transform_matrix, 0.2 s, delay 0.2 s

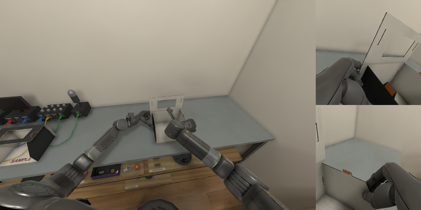R 547 -31 924, 49 7 -87, 50 -84 21, 0, tips 15 41 124, 20 53 126, 4 51 124, -12 45 121, -28 49 109. L 546 194 919, 27 -84 -48, -96 -24 -12, 68, tips 15 12 123, 16 -98 126, 6 -43 74, -10 -40 66, -21 -39 59. Base. Camera 75 25 1465, 74 21 -64, 27 -96 0
right matrix: 0.714 0.495 0.495 0.547 0.535 -0.842 0.071 -0.031 0.452 0.214 -0.866 0.924; gripper: 0.000; thumb: 0.015 0.041 0.124; index: 0.020 0.053 0.126; middle: 0.004 0.051 0.124; ring: -0.012 0.045 0.121; little: -0.028 0.049 0.109
left matrix: 0.016 -0.964 0.266 0.546 -0.494 -0.239 -0.836 0.194 0.869 -0.118 -0.480 0.919; gripper: 0.068; thumb: 0.015 0.012 0.123; index: 0.016 -0.098 0.126; middle: 0.006 -0.043 0.074; ring: -0.010 -0.040 0.066; little: -0.021 -0.039 0.059
base: 0.000 0.000 0.000

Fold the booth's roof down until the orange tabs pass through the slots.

right matrix: 0.714 0.496 0.495 0.546 0.539 -0.840 0.063 -0.029 0.447 0.222 -0.867 0.918; thumb: 0.010 0.055 0.118; index: 0.020 0.041 0.121; middle: 0.005 0.044 0.121; little: -0.028 0.050 0.109
left matrix: 0.126 -0.973 0.191 0.546 -0.491 -0.228 -0.841 0.210 0.862 0.012 -0.507 0.984; gripper: 0.069; index: 0.016 -0.105 0.124; middle: 0.006 -0.043 0.075; ring: -0.010 -0.041 0.065
